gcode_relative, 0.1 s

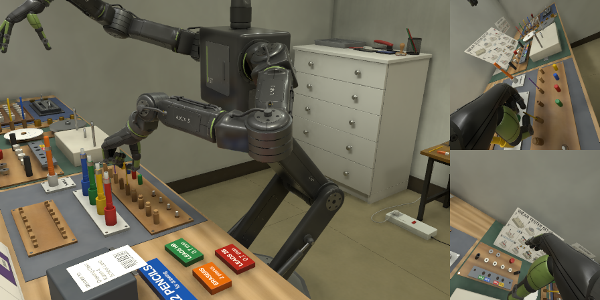R 606 -232 356, 0 0 -100, 100 0 0, 96, tips 15 -12 123, 21 106 124, 4 106 125, -13 107 122, -28 104 102. L 429 124 72, 4 -6 -100, -62 78 -7, 4, tips 17 -32 107, 18 -60 108, 6 -43 74, -10 -40 66, -22 -39 59. Base. Camera 629 1128 505, -41 -84 -36, -90 44 0

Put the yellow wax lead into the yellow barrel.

T2 G91 G1 X-0.7 Y0.2 Z0.0 A0.0 B0.0 C0.0 S0.5
T2 M100 (thumb) 0.0 -2.0 0.1
T2 M100 (index) 1.0 3.1 0.2
